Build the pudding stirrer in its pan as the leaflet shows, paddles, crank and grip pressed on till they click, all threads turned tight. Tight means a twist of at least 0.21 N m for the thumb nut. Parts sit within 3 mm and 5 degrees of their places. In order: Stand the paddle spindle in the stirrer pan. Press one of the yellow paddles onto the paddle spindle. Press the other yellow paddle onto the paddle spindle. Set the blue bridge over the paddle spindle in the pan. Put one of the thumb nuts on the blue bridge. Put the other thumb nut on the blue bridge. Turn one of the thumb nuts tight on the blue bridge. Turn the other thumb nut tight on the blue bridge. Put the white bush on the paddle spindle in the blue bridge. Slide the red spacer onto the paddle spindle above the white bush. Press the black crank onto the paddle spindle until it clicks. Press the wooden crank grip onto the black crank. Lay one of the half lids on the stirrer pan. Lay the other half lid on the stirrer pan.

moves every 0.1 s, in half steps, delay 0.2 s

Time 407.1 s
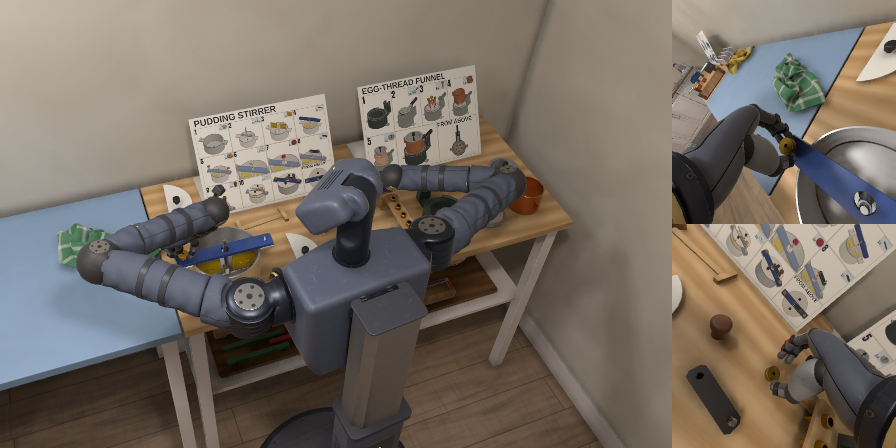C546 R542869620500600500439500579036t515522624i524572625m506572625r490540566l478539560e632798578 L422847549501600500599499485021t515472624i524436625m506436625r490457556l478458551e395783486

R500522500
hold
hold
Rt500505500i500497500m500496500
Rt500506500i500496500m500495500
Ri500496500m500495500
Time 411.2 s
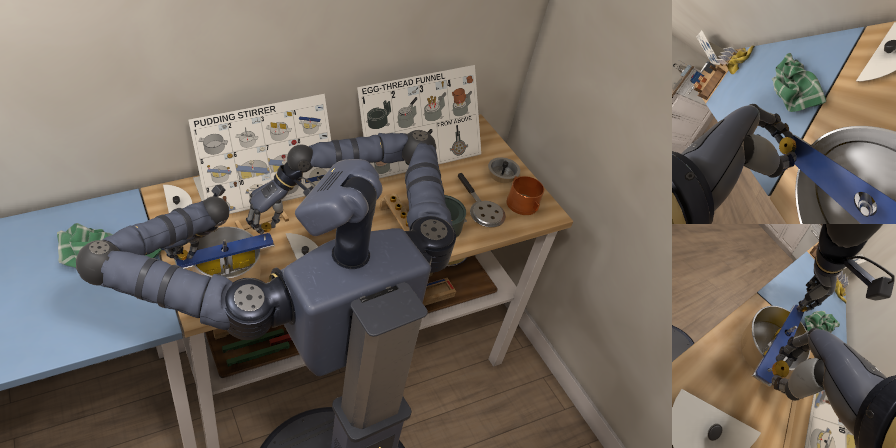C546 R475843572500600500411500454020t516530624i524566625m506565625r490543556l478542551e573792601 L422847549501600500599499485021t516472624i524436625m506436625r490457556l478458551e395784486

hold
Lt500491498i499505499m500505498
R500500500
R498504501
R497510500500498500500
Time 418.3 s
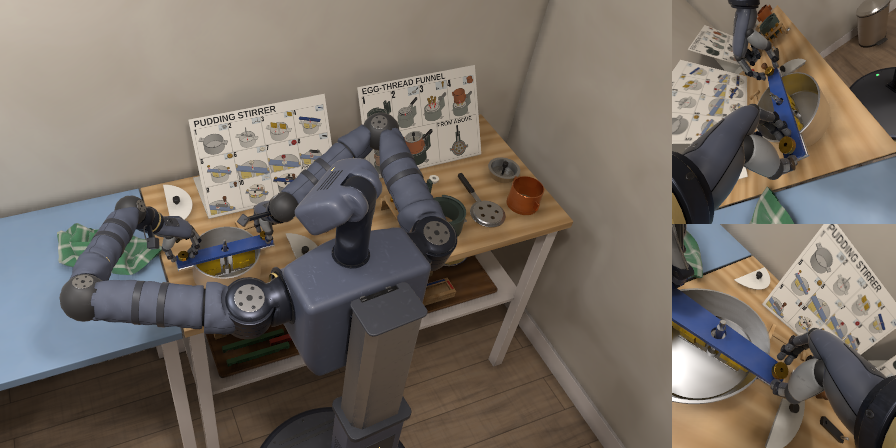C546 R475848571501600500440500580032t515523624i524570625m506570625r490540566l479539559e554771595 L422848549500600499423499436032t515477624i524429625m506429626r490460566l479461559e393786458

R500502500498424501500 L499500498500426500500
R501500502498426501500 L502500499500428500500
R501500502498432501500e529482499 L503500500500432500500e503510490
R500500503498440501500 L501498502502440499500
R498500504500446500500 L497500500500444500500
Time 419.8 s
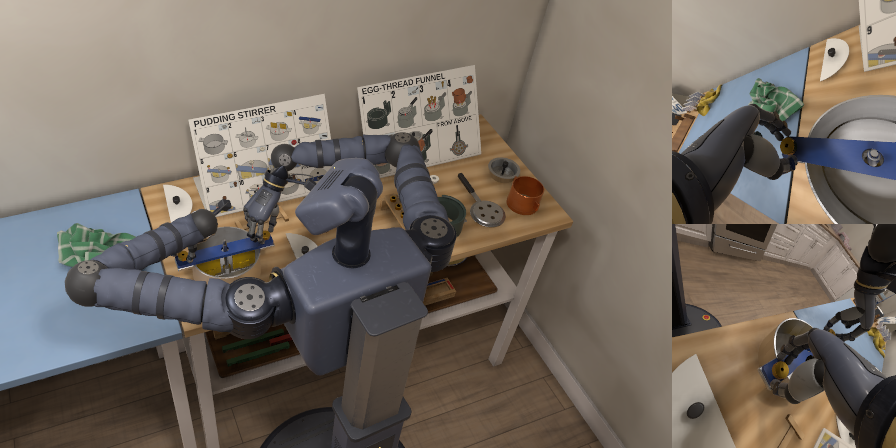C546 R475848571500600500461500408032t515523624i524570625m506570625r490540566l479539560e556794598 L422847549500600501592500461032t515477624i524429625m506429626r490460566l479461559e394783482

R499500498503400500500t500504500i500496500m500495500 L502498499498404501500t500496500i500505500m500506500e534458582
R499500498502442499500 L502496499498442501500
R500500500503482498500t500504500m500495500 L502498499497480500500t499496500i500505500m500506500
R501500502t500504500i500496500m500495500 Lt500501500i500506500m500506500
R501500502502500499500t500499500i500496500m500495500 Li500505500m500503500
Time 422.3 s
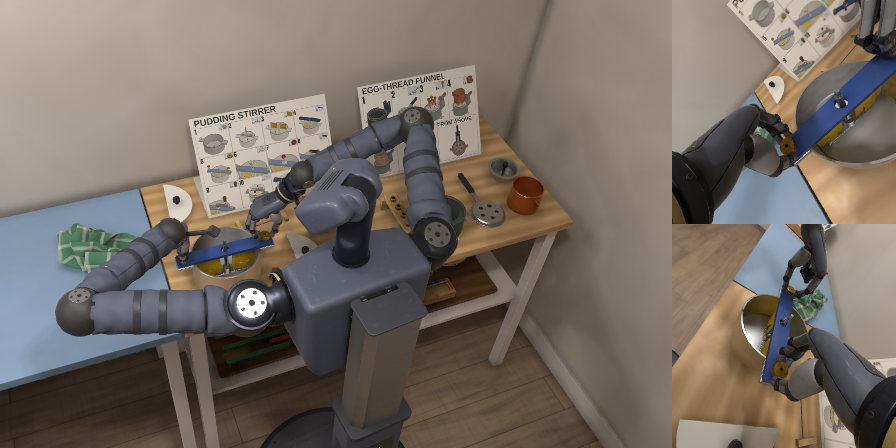C546 R475848571500600500400500493021t516528624i524564625m506564625r490543556l478542551e568766596 L422848549500600499509499400020t516472624i524437626m506437625r490458556l478458551e394783452

R502500499500562500500 L499500498499558498500
R500500500500570500500 L499500498500566500500e498508504
R500500500500574500500 L499500498502570499500
R500500500502578499500e440502490 L499500498499574498500
R500500500500582497500 L500500500499578498500
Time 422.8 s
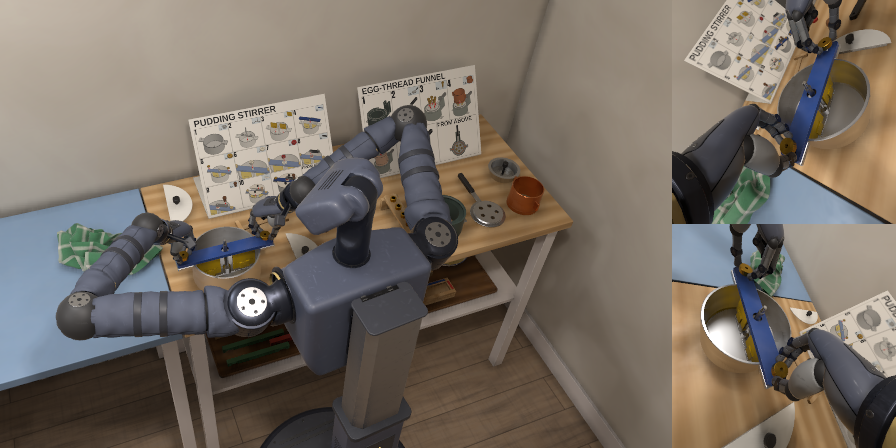C546 R475848571500600500414500551021t515529624i524564625m506564625r490543556l478542551e561768596 L422848549499600500453500412020t516472624i524437626m506437625r490457556l478458551e394785453

R500500500499590498500t500508498i499496499m500494498e419498475 L500500500499588498500
R500500500500600500500 L499500498499598498500
R501500502502606499500t500509498e412512466 L500500500499606498500
R500500500502610499500t500510498 L500500500497608500500
R500500500502610499500t500512497i499495498m499493497e429528468 L500500500497608500500e515496601
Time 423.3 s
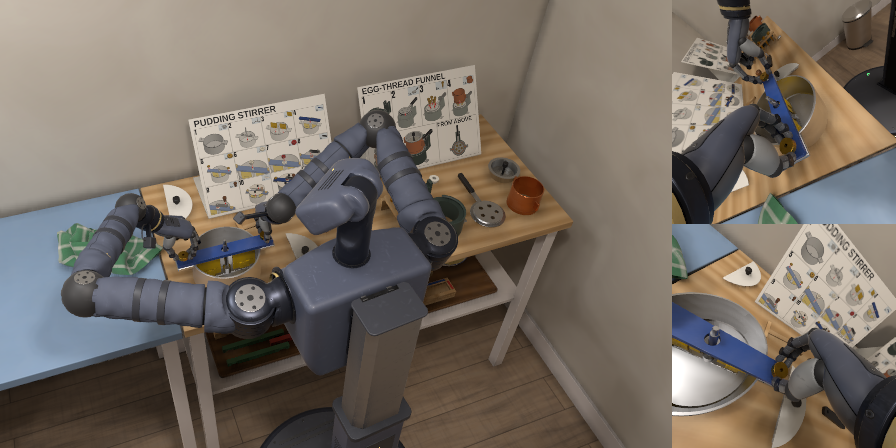C546 R475848571500600500487500599021t515527624i524564625m507563625r490543556l478542551e540769589 L422848549499600501402500480020t515471624i524437626m506437626r490457556l478458551e393784471

R500500500500608500500t501514496 L500498500497606500500
R500500500500592500500 L500498500497590500500
R500500500499562498500 L500498500498562501500e515494551
R502498499500542500500 L500498500500542500500
R502498499500536500500e491506494 L500498500500534500500
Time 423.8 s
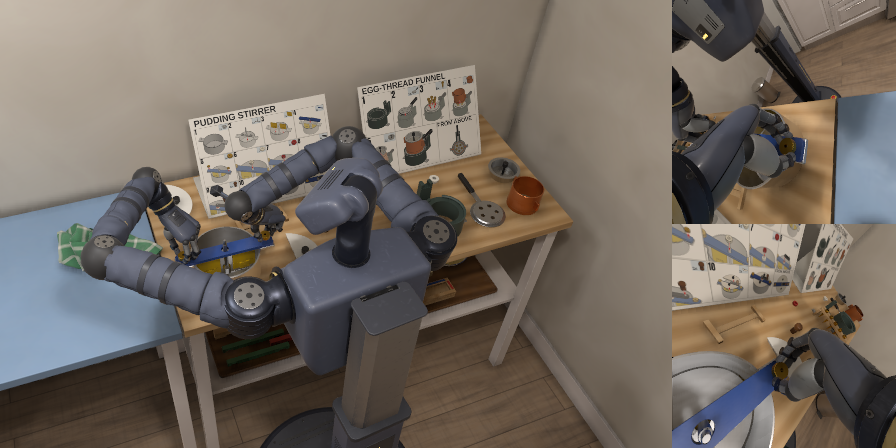C546 R475848571500600500569500573021t514528624i524564625m506563625r490543556l478542551e526777583 L422848549500600500421500562020t515472624i524437626m506436626r490457556l478458551e397784492

R502500499499534498500e486482485 L500498500498534501500
R502500499500534500500e475424456 L500498500498534501500
R500498500501528502500t501507498i499497499m500496498e473414447 L500498500500528500500t500493499i499505499m500505499
R500498500500514500500t500501500i500499500m500499500 Lt500499500i500501500m500501500
R501498502500504500500t500499500i500501500m500501500 Lt500501500i500498500m500499500
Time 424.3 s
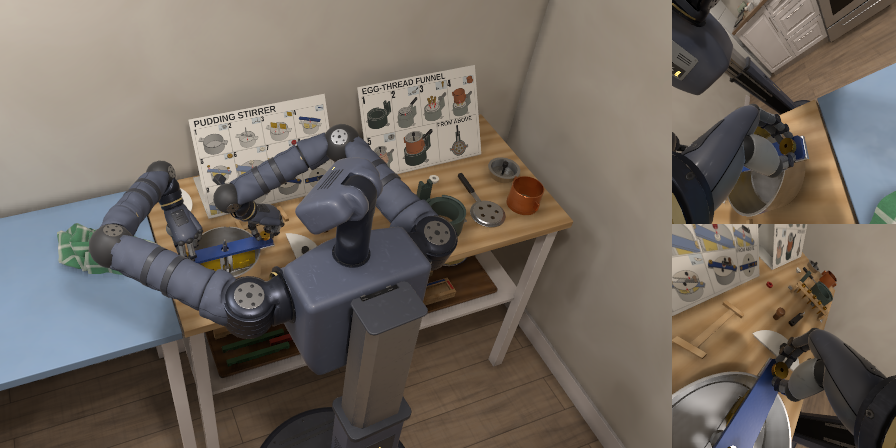C546 R475848571500600500588500547021t515528624i524564625m506563625r490543556l478542551e521766575 L422848549501600500444501583021t514472624i524437626m506436626r490457556l478458551e399783498

Rt500497500i500503500m500502500 Lt500502500i500497500m500497500
Rt500497500i500504500m500504500 Lt500503500i500496500m500496500
Ri500503500 Lt500504500i500494500m500494500r500501502l500501501
Rt500498500i500501500 L502500499t501502500m500496499r500501504l500501503
Rt500499500i500501500m500503500r500498504l500498503 Li499497500m501498499r500503505l501503504
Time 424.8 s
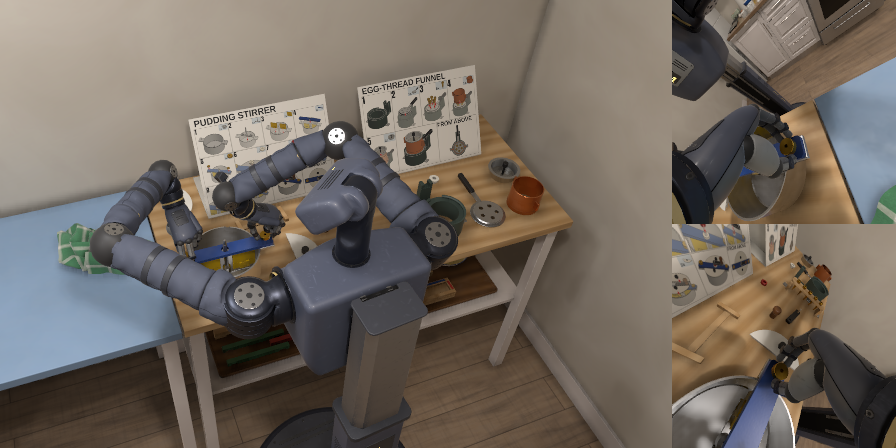C546 R475847571500600500589500545029t515524624i524568625m506567625r490543556l478542551e521766575 L422847549501600500445501584029t514476624i524432626m506432626r490458556l478458551e399783498

Ri500502501l501497505 Lr500501506l501502505
Rr500498507l501498506 Ll500501502
Rr500500504 Lr500499503l500500502
Rr500500502l500500504 Lr500500502l500500502
Rr500500502l500500502 Lr500500502
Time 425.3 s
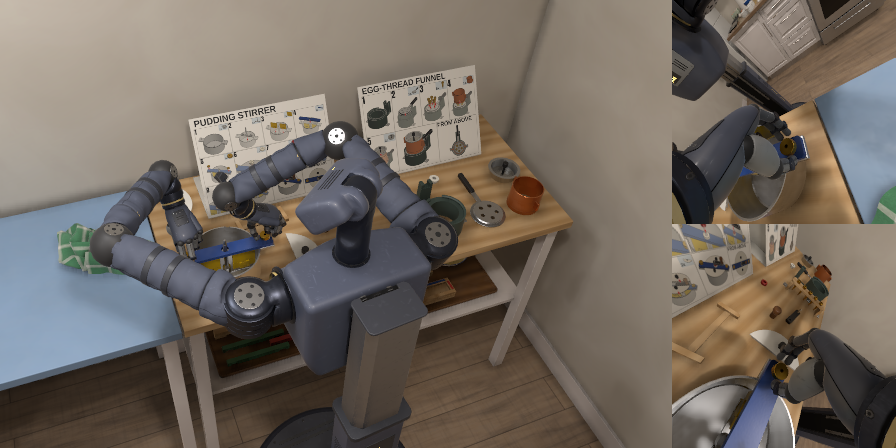C546 R475848571500600500589500546032t514523624i524570626m506570625r490541562l479540557e521766575 L422848549501600500445501584032t515477624i524429626m506430625r490459563l478461556e399783498

Rr500500502l500500502 L500500500r500500502
Rr500500502 Ll501500502
R500500500499478498500r500500502e506506508 L500500500501480502500
R502502499499434498500e523524531 L500502500501438502500
R502502499500404500500r500499501e545544554 L502500499500406500500
R500500500500394503500e554556559 L502500499500394500500
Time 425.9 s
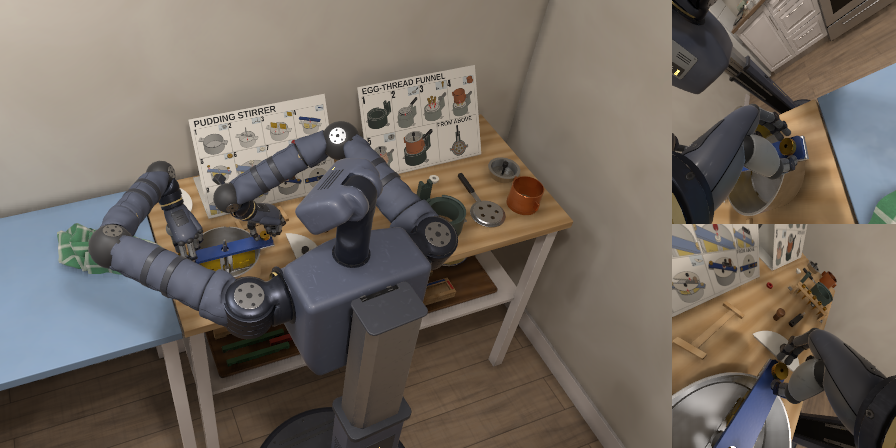C546 R475848571501600500576500565032t514523624i524570626m506570625r490541565l478540559e523768578 L422848550500600500428500570032t515477624i524429626m506430625r490459566l479461559e398784495

R500500500501392502500e561534552 L500498500500392500500
R500500500501392502500 L500498500502394499500
R502500499500392500500e577494540 L500498497502394499500e490502400
R502500499500392500500 L500498497502392499500
R503500500498396501500e590492530 L501498502503396500500
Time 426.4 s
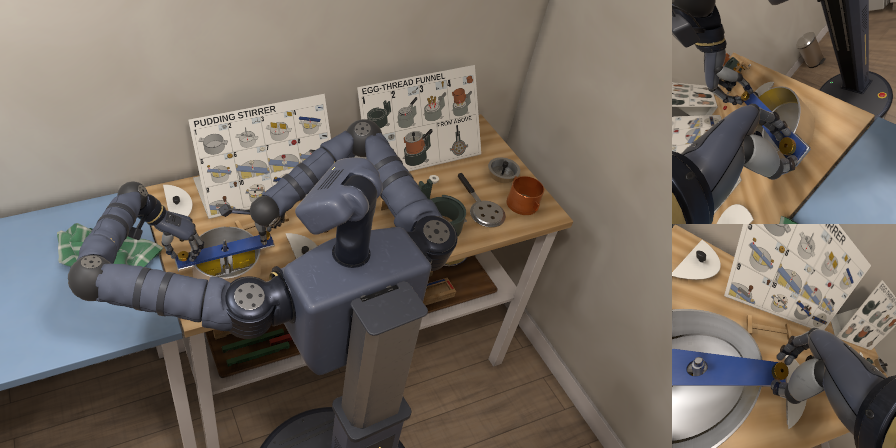C546 R475848571501600500483500598032t514523624i524570626m506570625r490540566l478540559e541774591 L422848549500600499403499476032t515477624i523429626m507430625r490459566l479461559e393785471

R501500502498406501500 L501498502501408502500
R501498502500414503500 L502500499500416500500
R501500502498420501500e570496513 L500500500502422499500e506496458
R501502502498426501500 L500498500502426499500
R501502502498428501500 L502498499500428500500
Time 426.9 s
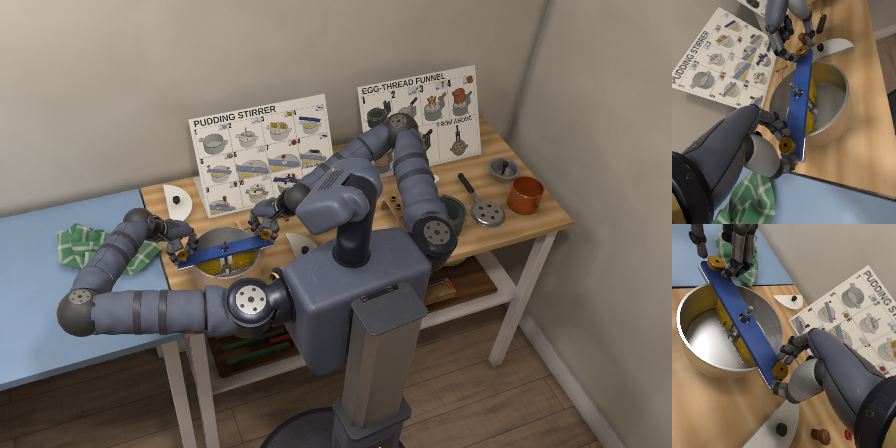C546 R475848571501600500412500548032t514523624i524570626m506570625r490540566l478540559e563773598 L422848549500600499456499410032t515477624i523429626m507430625r490459566l479461559e394785453

R500500503497434500500 L503500500500434500500e500512493
R498498504498442501500 L500500503501442502500
R497500502500444500500 L498500501500444500500
R500500503500444500500 L498498501500444500500
R500498503500442500500e511566514 L500500500500442500500
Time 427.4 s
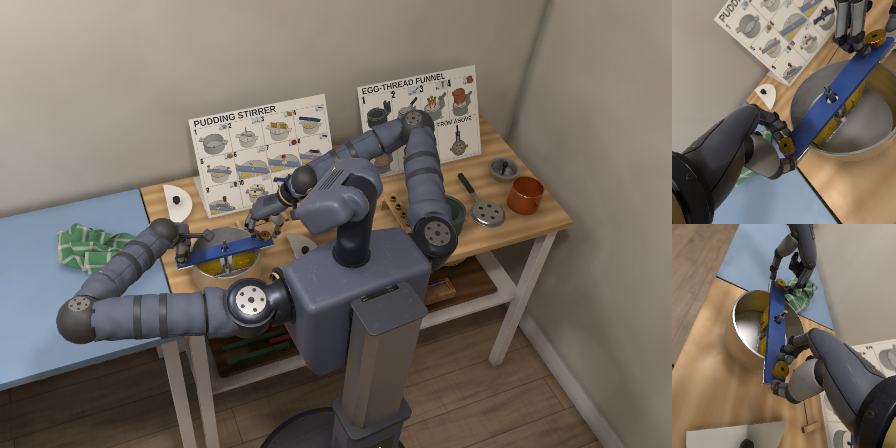C546 R475848571501600500401501489032t514523624i524570626m506570625r490540566l478540559e570771598 L422848549501600500515500401032t515477624i523429626m507430625r490459566l479461559e394786452

R501500502500436500500 L501500502500438500500
R501502502498434501500 L502500503498436501500
R498500501498424501500 L500500500498426501500
R499500498500410500500 L499502498500412500500e504482599
R499500498500400500500 L500502500500404500500
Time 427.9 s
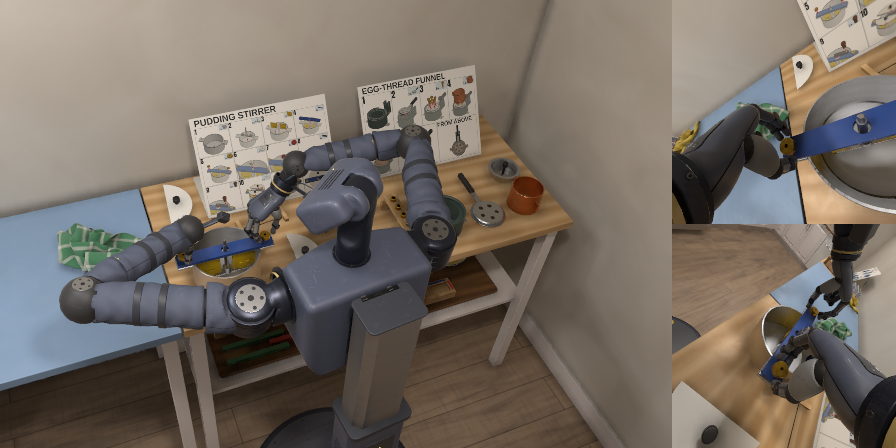C546 R475848572500600500426500433032t514523624i524570626m506570625r490540566l478540559e568789600 L422848549500600500569500428032t515477624i523429626m507430625r490459566l479461559e393784466

R500500500500394500500e414522482 L500500500497398500500
R501502502500392500500 L501500502497394500500e524490607
R500502500503392500500 L503502500497394500500e536466598
R499500498502412499500t501505500i500494500m500495500 L502500499497414500500t500495500i500506500m500505500e534456572
R500498500502454499500 L502496499498454501500
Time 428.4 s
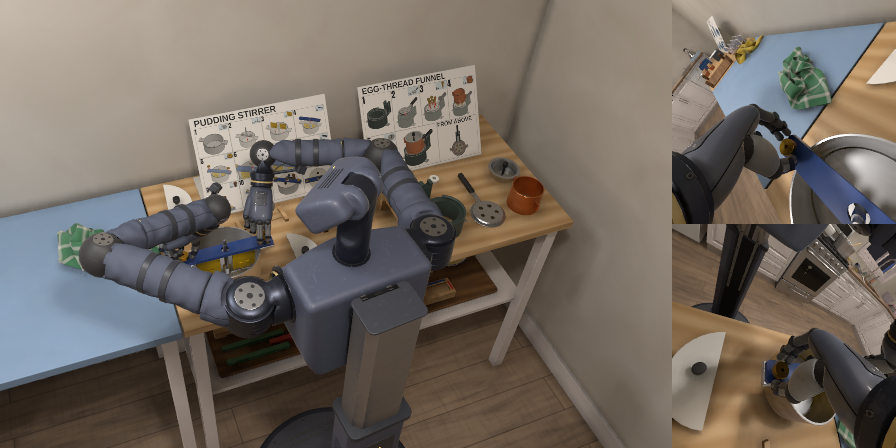C546 R475848571499600499517499401032t514523624i524570626m506570625r490540566l478540559e545795595 L422848550500600501599499516032t515477624i523429626m507430625r490459566l479461559e398779494

R500500500i500494500m500495500 Li500507499m500505500
Rt500504500i500494500m500495500 Lt500501500i500507499m500505500
Rt500499500i499499500m500495500 Li500504500m500505500
Rt500502499i499497499m500499499 Lt500497499i500501499m500501499
Rt501508498i499495498m500497498r500500499l501500499 L500500500t500491498i499503498m500502498r500500499l500500499
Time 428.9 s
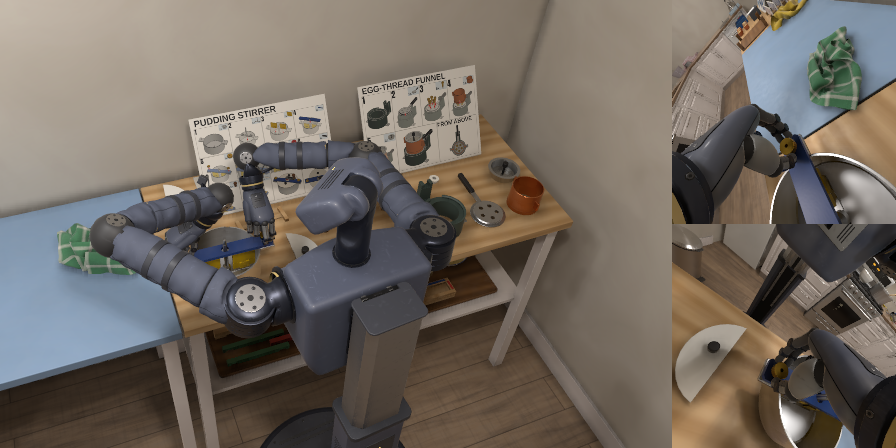C546 R475848571500600499536500407023t515526625i524564626m506564626r490540566l478540559e539795592 L422848549500600500593500536023t515475624i524436626m507436626r490459566l479461559e400776499

Rt501514496i499492497m500495497r500500497l501500497 Lt501486497i499506498m499505498r500500497l500500497
R501500502500522500500t501515496i499491497m500493497 L500500500499520498500t501486496i499507498m499506497
R500500500502564499500r500500497e555500524 L500500500499564498500t501487497r500500497e489488461
R500500500502596499500r500500497l500500498 L500500500500596500500t501486497i499507498m500506498r500500497l501499498
R501500502500608500500t502513497i498492498l501500498e600492530 L502498499501604502500l501499498e473498410
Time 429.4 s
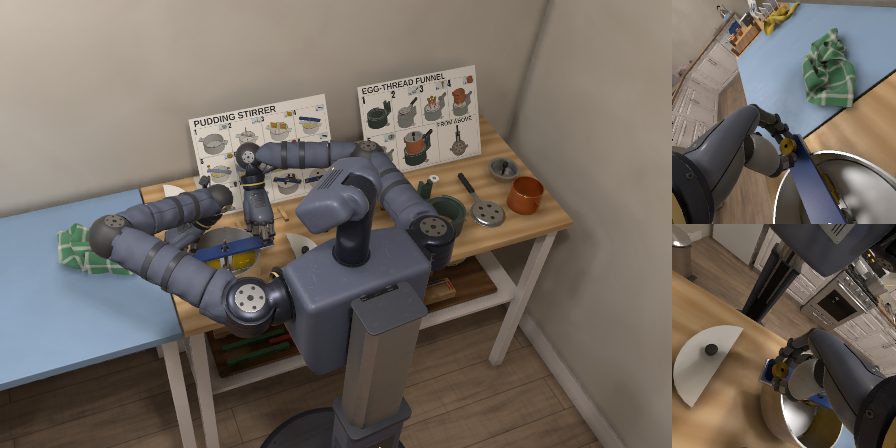C546 R475848571500600500514500401021t514528624i525563625m506564625r490540563l479540557e545795595 L422848550501600500599499514020t516472624i524437625m506437624r490459563l479461557e399775495

R500500503500610503500t503513497r500500497l501501498 L499500498500604500500r500500497l501499498
R500500503501608502500t504513497r500500497l500501498e589468516 L500500500502604499500t500487496i499508498r500500497l500500498
R500498500498600501500e568444507 L500500500502596499500
R501500502500582503500t503512497r500501498l500500498 L499500498502580499500t499487496r500499497l500500498
R501500502501568502500e522430493 L500500500502566499500
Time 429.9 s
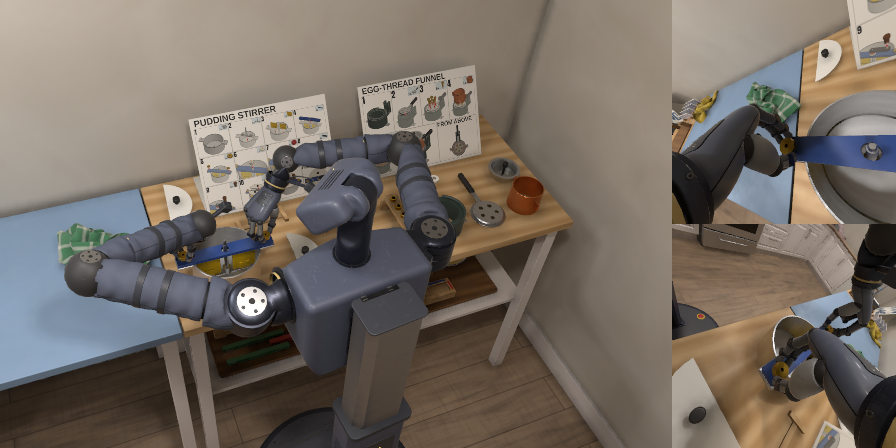C546 R475848571501600500424501435021t515528624i524563626m506564625r490540559l479541553e568787600 L422848549500600499567499426020t516472624i524436625m506437625r490460559l479460553e393778467

R501500502500564500500r500501498l500501498 L500500500502560499500e504512445
R501500502500560500500e498434487 L499500498500558500500r499499499l500499499
R503500500500558500500e498476494 L499500498500556500500
R503500500500558500500r499502499e504518505 L500500500499556498500
R501500502500558500500e500546510 L500500500499556498500
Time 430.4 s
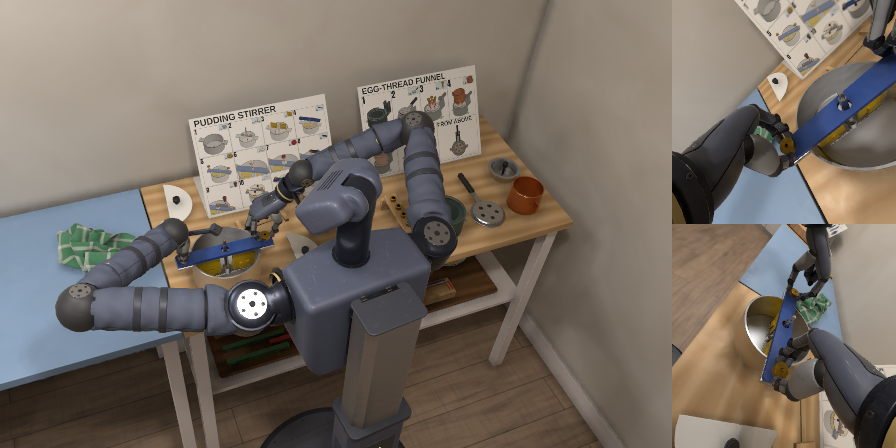C546 R475848571501600500401501489020t515528624i524563626m506564625r490541556l478542551e570772598 L422848549499600500514500401020t515471624i524436625m506436625r490458557l478459551e394782453

R501500502500564500500e489550508 L499500498500560497500e500516490
R501500502500568500500 L499500498500564497500
R500500500500570500500 L499500498500566500500
R500500500502574499500 L499500498500570500500
R500500500502578499500e432500488 L500500500499576498500
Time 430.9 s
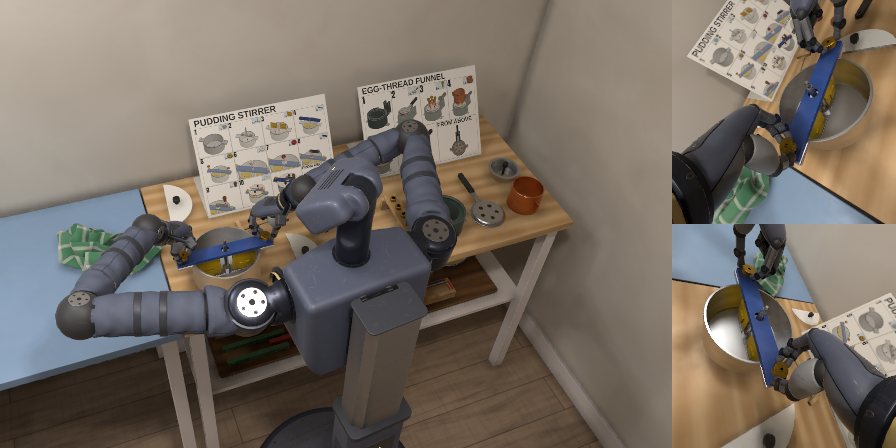C546 R475848571500600499413500548020t515528624i524564626m506564625r490543556l478542551e565781599 L422848549499600500456500410020t515471624i524436625m506436625r490458557l478459551e394784453

R500500500502582499500 L500500500499582498500
R501500502500594500500e415506476 L499500498499592498500
R501500502500604500500 L500500500499602498500
R500500500500608497500e409498461 L500500500499606498500
R500500500500610497500e419482458 L500498500497608500500
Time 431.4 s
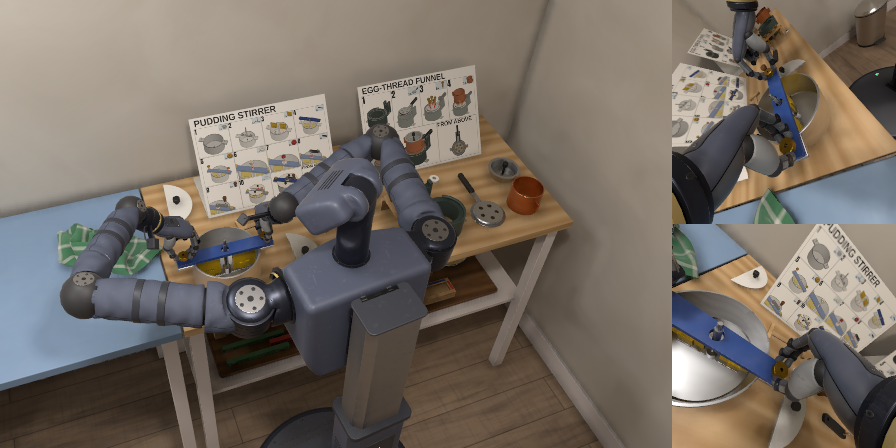C546 R475848571499600500479500598021t515528624i524563626m506563625r490543556l478542551e544784594 L422848549500600501404500472020t515471624i524436625m506436625r490458557l478459551e393784469

R500498500502610499500e434518464 L502498499498608501500t501493498i498507498m500505498r500499499l500499499
R501498502502600499500e454532475 L502500499500598500500
R503500500500566500500e472512483 L500498500500564500500i499506498
R502500499500534500500 L500498500498534501500t501491498
R502498499500522500500e494494495 L500498500498522501500
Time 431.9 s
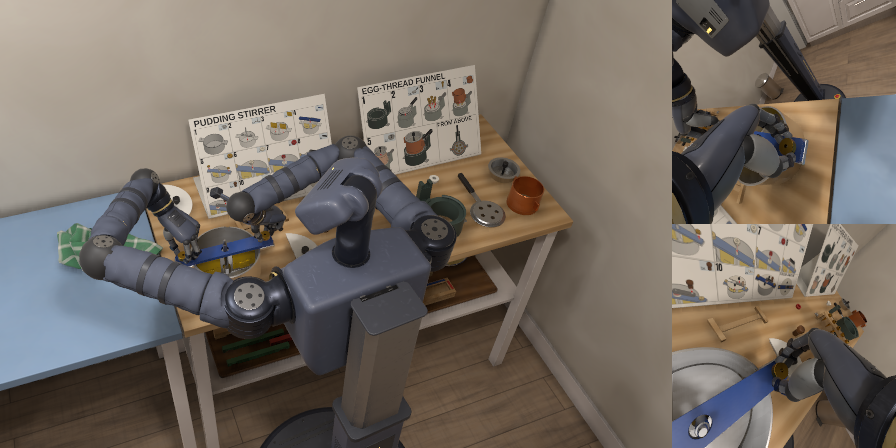C546 R475848571500600500564500576020t515527624i524562626m506563625r490543556l478542551e528786586 L422848550501600500418500557021t515472624i524437625m506436625r490457556l478458551e397783491

R500498500500518500500 L500498500500518500500t501489497i499506498m500505498
R500498500500518500500t502514496m500495498e494494495 L500498500500518500500t501490498
R500500500500518500500 L500498500500518500500t501489497i498507498
R500500500500518500500e492490493 L500498500501518502500t501491498i499506498m500504498
R500502490498514497500t503512497i499494498m500496499e481436474 L500498500501518502500
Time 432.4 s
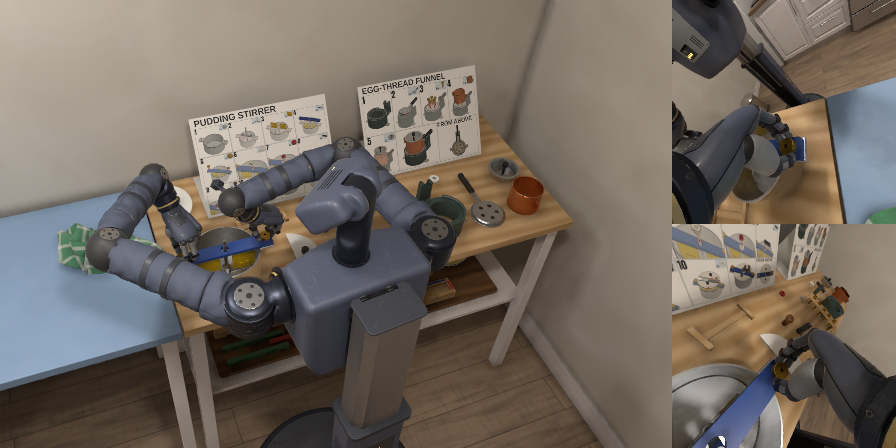C546 R475848571500600500578500563020t514528624i524562626m506564625r490543556l478542551e526785584 L422848550501600499430501571021t515472624i524437625m506436625r490457556l478458551e398783496

R501502494499518498500t503510498i499495498m500497499e469366438 L500498500500518500500t501490498i499507498m500505498
R501498502501522502500i499493498m500496499e476388441 L500498497500520500500t501491498i499506498m500504499
R501496504501522502500t501508498i499494498m500497499 L500498497500518500500t500493499i499505499m500503499
R501498504498514501500t501504499i500498499m500498499 L500498500500512500500t501497500i500501500m500501500
Rt501500500i500501500m500501500 L501498502t501500500i500499500m500499500
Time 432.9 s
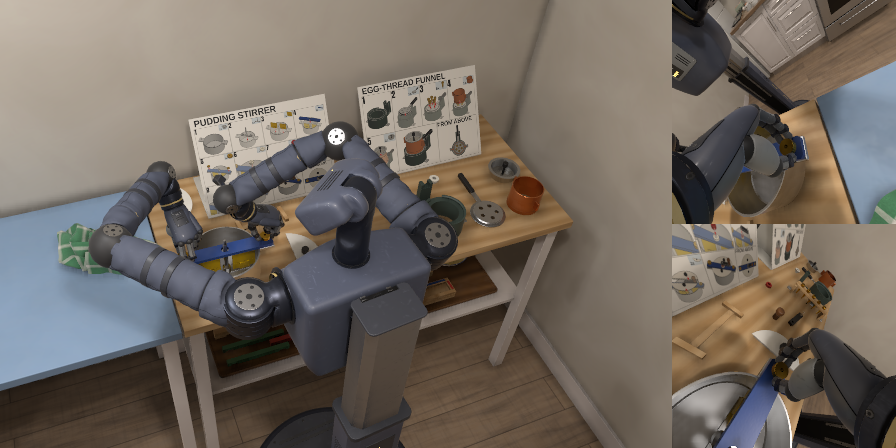C546 R474848571500600501588500547021t515528624i525563625m506564625r490543556l478542551e521765574 L422848549500600500444500583021t515473624i524437625m506436625r490457556l478458551e399783498

Rt502499500i500503501m500502500 Lt500502500i500498500m500498500
Rt502498500i500505501m500504500 Lt500503499i500497499m500497499
Rt501497500i500505500m500504500 Lt500503500i500496500m500496500
Lm500497500
Rt500499500i500504500m500502500r500499502l500499502 Lt500501500i500497500m500498500r500502504l500502503
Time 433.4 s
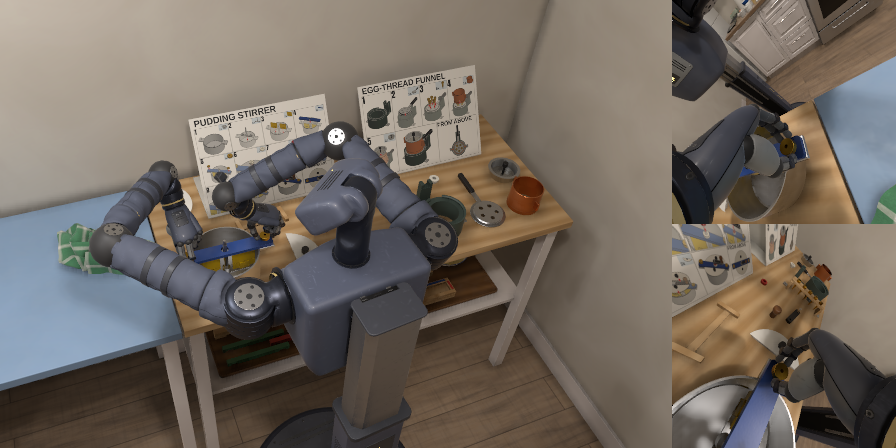C546 R475848571500600500589500545028t515524624i525567626m506568625r490543556l478542551e521766574 L422848549500600500446500584028t515475624i524433625m506433625r490457556l478458551e399783498

Ri499503500r500499504l500499503 Li500498500m500498500r500501504l500501503
R500500497m500501500r500497505l501497504 Lr500502507l500501504
Ri499500500r500499506l501499505 Ll501501502
Rr500500504 Lr500500504l501503504
Rr500500504l500500503 Lr500500502l501502503
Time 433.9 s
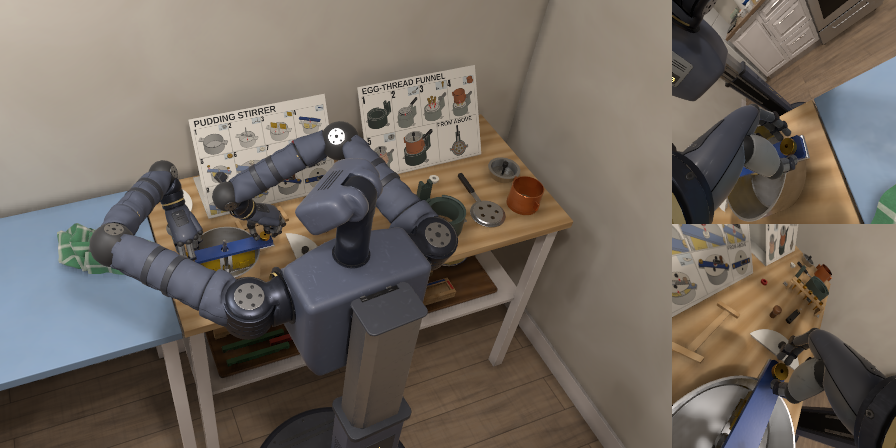C546 R475848571500600500589500545032t515523624i524571626m506570625r490540561l479539555e521766575 L422848549500600500446500584031t515476624i524430625m506430625r490460562l478459555e399783498

R500500500500494500500r500500502 L500500500500494500500r500500502l501501503
R502502499500458500500r500500502l500500502e516520525 L500502500500458500500r500500502e493498478
R502502499500414500500e541550555 L500502500500418500500
R501500502500394500500r500500501e553572565 L500500500500398500500r500500501l500500501
R500498503501392502500e555542551 L502498499500394500500
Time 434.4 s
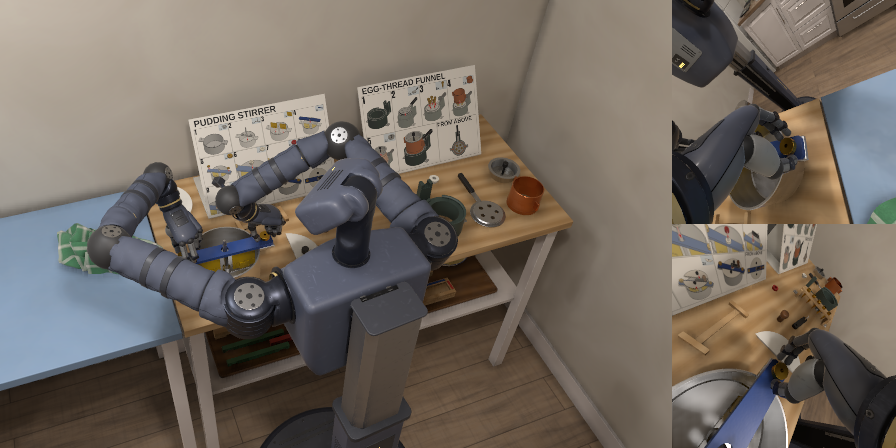C546 R475848571500600499569500572032t515523624i524570626m506570625r490541565l478539559e525771580 L422848550500600500422500562031t515476624i524430625m506430625r490459566l479462558e397783493

R500500500501392502500 L502498499500394500500l500499501
R500498497501392502500 L500498497502394499500
R502498499500390500500 L499498498502392499500e492502399
R503500500500392500500 L500500500500394500500
R503500500498400501500 L503500500501404502500
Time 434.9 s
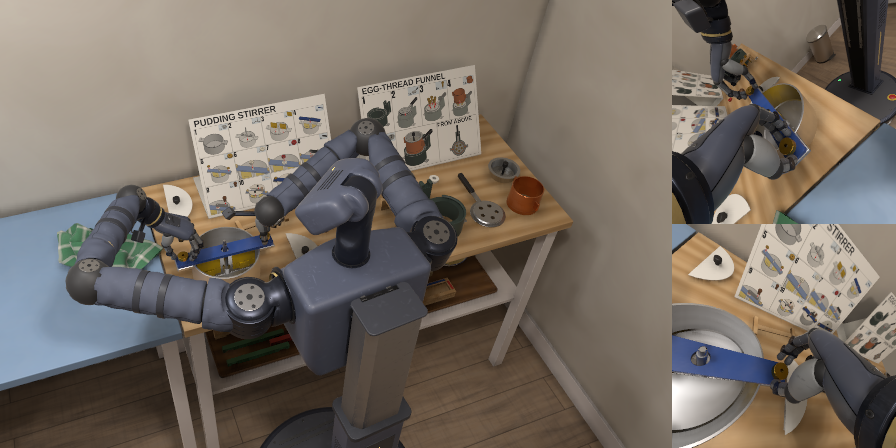C546 R474848571501600500471500596032t515523624i524570626m506570625r490540566l478539560e543773592 L422848549500600499406500466031t515476624i524430625m506430625r490460566l479461559e393784468

R504502502498410501500 L503498500503412500500
R501500502498418501500 L500498500503418500500e507496450
R500500500498422501500 L500500500500424500500
R501500502498426501500e547490503 L503500500500430500500
R500502503498430501500 L502500499500432500500e501518484
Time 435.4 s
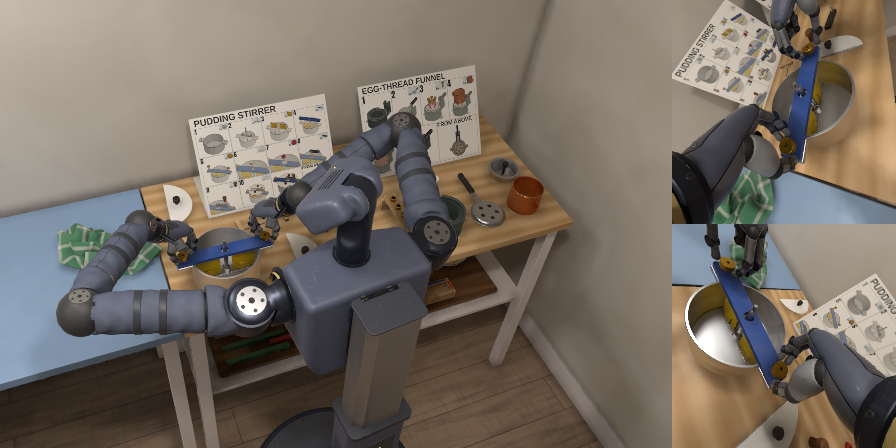C546 R475848571501600500409500541032t515523624i524570626m506570625r490540566l478539560e565773598 L422848549500600499461499408031t515476624i524430625m506430625r490460566l479461560e394784452

R500500503498438501500 L500498500500438500500
R500500503498444501500 L498500501500442500500
R497498502500444500500e508512504 L498500501501444502500
R500500503500442500500e511562514 L501500502501444502500
R501500502500438500500e510588517 L501498502500440500500e494500539
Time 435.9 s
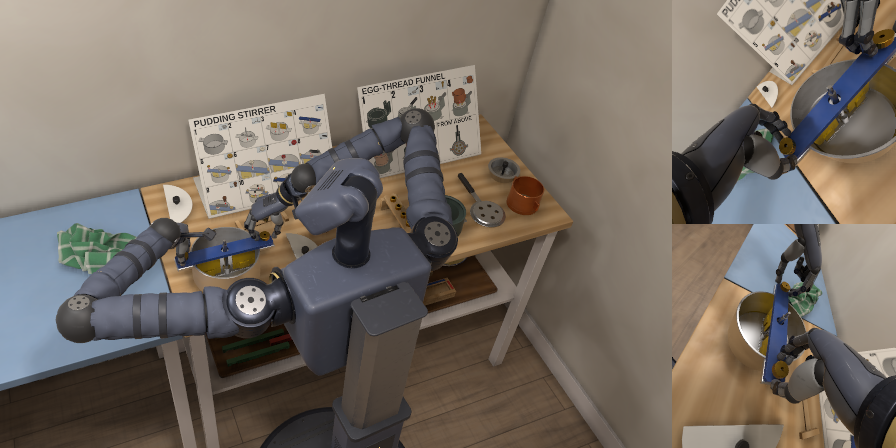C546 R475848571500600501402500482032t515523624i524570626m506570625r490540566l478539560e570771598 L422848549500600499519499402031t515476624i524430625m506430625r490460566l479461560e394786453

R502502503500434500500 L501500502500436500500
R501502502500430500500 L500502500500432500500
R499500498500416500500 L498500501500418500500e500484590
R497500500500400500500 L500500500500406500500
R498500501500392500500e408526484 L500500500497398500500
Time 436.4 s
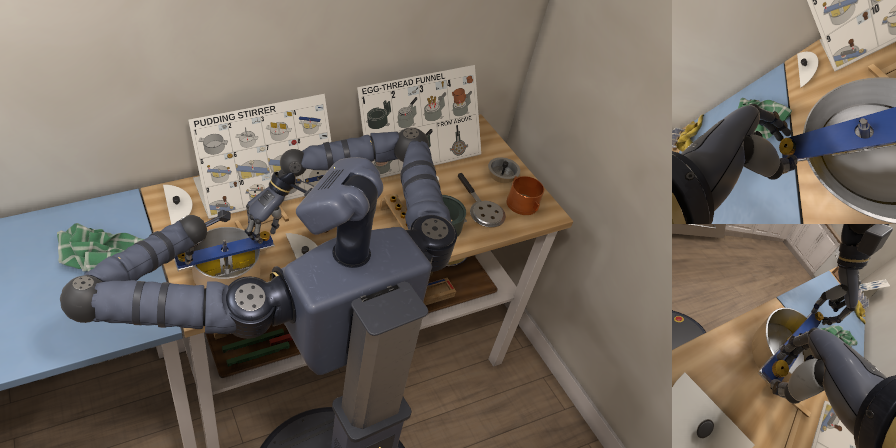C546 R475848571500600501434501424032t515523624i524570626m506570625r490540566l478539560e566791600 L422848549500600501575500434031t515476624i524430625m506430625r490460566l479461560e393784469

R500500500500390500500 L500502500497394500500e521492612
R500500500500390500500 L500502500497394500500e529476603
R499500498502398499500t500504500i500495500m500496500 L502500499497402500500t500497500i500504500m500504500e534456587
R499500498503436498500t500505500i500494500m500495500 L502498499498438501500t500496500e525462551
Ri500494500m500495500 L502498499498478501500i500505500m500504500
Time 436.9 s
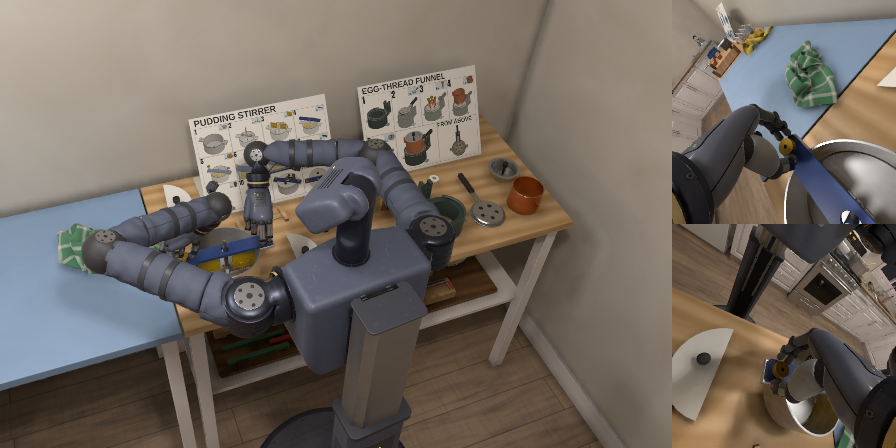C546 R475848571499600499530499405031t515524624i524569626m506569625r490540566l478539560e541795593 L422848549500600501597499524030t515476624i524430625m506430625r490460566l479461560e399779496

Rt499504500i500494500m500495500 Lt499501500i500505500m500504500
R501500502t500499500i500494500m500499500 Li500505500m500504500
Rt500504499i500497499m500498499 Li499500500m500504500
R500502503500500500500t501510497i499496498m500496498r500500497l501500498 Lt500498500i499501500m501500500
Rt501515496i499494497m500494497 Lt501493499i499503499m500501499r500500499l500500499
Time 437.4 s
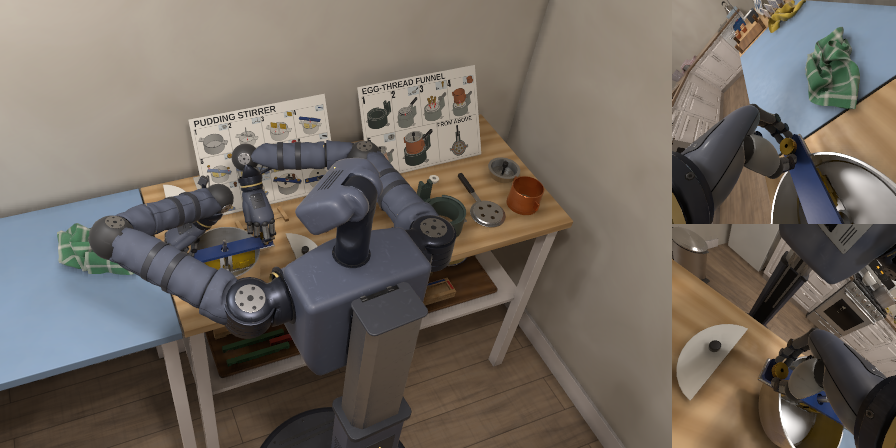C546 R475848571500600500539500408023t515527624i524563626m506565625r490540566l478539560e539794592 L422848549500600500594500533024t515475624i524436626m506436625r490460566l479461560e400777498

R501500502500508500500t501509498i499495498m500496498r500500497l501500497 L501500502500508500500i500504499m500502499r500500497l500500497
R501500502501546502500r500500497 L501500502500544500500t500494499
R501500502501588502500l501500498e578502532 L500500500500584500500t501493499i500505499m500503499r500500497e481492442
R501500502500606500500t501509498i499493498m500494498r500500497l500500498 L502498499500602500500t500491498i499505499m500504499r500500497l501499498
R501500502500610500500t502510498m500493498l500500498e597488530 L502498499500606500500l501499498e475506399
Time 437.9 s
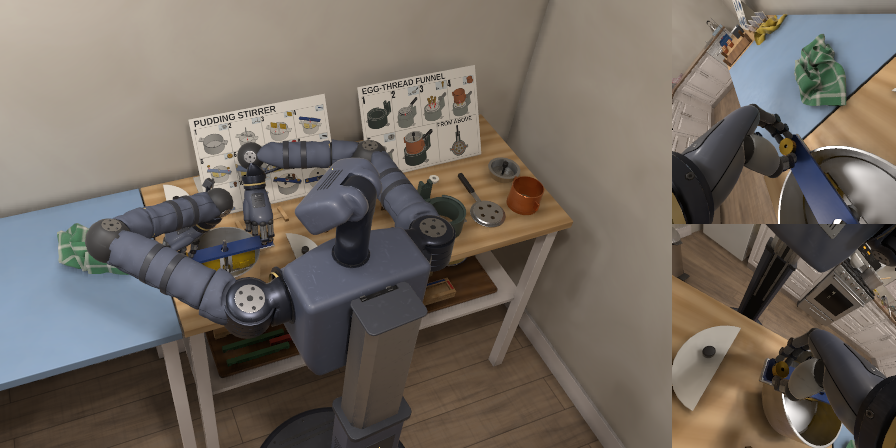C546 R475848571500600501505501400021t515529624i524564625m506566625r490540562l479539556e547795596 L422848549500600500600500500022t516473624i524437625m506436625r490460563l478461557e398776492

R500500500500610500500t502511497i498492498m500492498r500501497l500500498 L500500500500604500500t499490497i499506498m500505498r500500497l501499498
R501500502500606503500t502511497l500501498e578458512 L500500500502600499500t499488496i499508497m500506497r500500497l500500498
R501498502500590503500r500501497l500501498e555442504 L500500500502586499500t499488497i499507498l500500498
R501498502498574501500l500501498e533436498 L500498500502572499500r500499497l500500498
R500500503498568501500 L500498500502564499500t499489497l500499498
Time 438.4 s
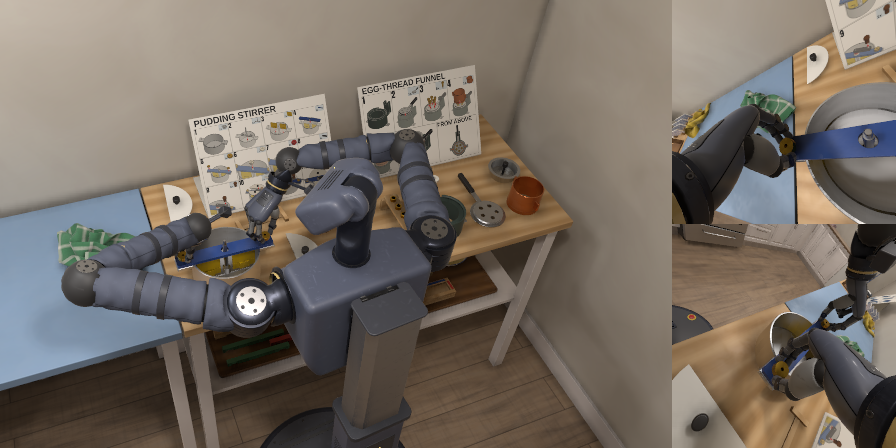C546 R475848571501600501420501440020t516529624i524564626m507565625r490541558l478540553e569786600 L422848549500600500559500419020t516472624i524437625m506436625r490460559l479460553e393780464

R501500502501562502500r500501499l500501499 L500498500502560499500
R500498500501556502500e490426483 L500500500500554500500
R500500500500554500500 L498500501499550498500r500499499l500499499
R503500500499552498500t501510497i499493498m499495498r499501499 L500498500499550498500
R503500500499556498500t501508498i499495498m499496498 L500500500500552500500
